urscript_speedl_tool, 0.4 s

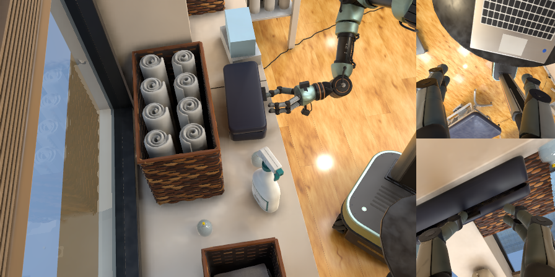R 124 1140 855, -99 5 -16, 13 -37 -92, 64, tips 0 -41 145, 12 40 147, -12 40 147. L 794 859 243, 0 100 0, -79 0 61, 126, tips 0 75 145, 12 -74 147, -12 -74 147. Camera 1207, -6 84 53, 100 8 0

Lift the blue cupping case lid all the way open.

speedl(in_tool([-0.128, 0.047, 0.044, 0.07, -0.39, -0.10]), a=5) # right
rq_move(127) # right
set_thumb([0.000, 0.000, 0.000]) # right
set_index([0.000, 0.000, 0.000]) # right
set_middle([0.000, 0.000, 0.000]) # right
speedl(in_tool([-0.001, -0.001, 0.000, 0.00, 0.00, 0.00]), a=5) # left
rq_move(0) # left
set_thumb([0.000, 0.000, 0.000]) # left
set_index([0.000, 0.000, 0.000]) # left
set_middle([0.000, 0.000, 0.000]) # left
